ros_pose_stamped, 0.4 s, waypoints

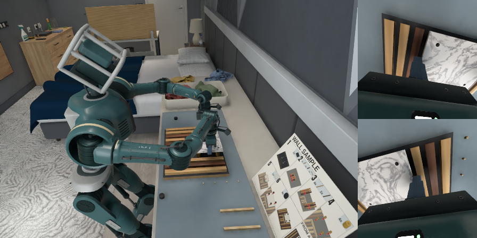R 511 21 85, 1 2 -100, -2 -100 -2, 0. L 513 218 87, 1 -1 -100, -1 -100 1, 0. Base. Camera 355 -888 858, 1 85 -53, 100 -4 -5
right_pose: {position: {x: 0.5111, y: 0.0205, z: 0.0854}, orientation: {x: -1.000, y: 0.008, z: -0.003, w: 0.008}}
right_gripper: {position: 0.0000}
left_pose: {position: {x: 0.5135, y: 0.2182, z: 0.0866}, orientation: {x: 1.000, y: -0.004, z: 0.004, w: 0.006}}
left_gripper: {position: 0.0000}
base: {forward: 0.0000, left: 0.0000, turn_left: 0.000}

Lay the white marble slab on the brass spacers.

right_pose: {position: {x: 0.5104, y: 0.0255, z: 0.0798}, orientation: {x: -1.000, y: 0.007, z: -0.004, w: 0.017}}
right_gripper: {position: 0.0004}
left_pose: {position: {x: 0.5131, y: 0.2130, z: 0.0802}, orientation: {x: 1.000, y: -0.007, z: 0.006, w: 0.014}}
base: {forward: 0.0001, left: 0.0002, turn_left: 0.000}
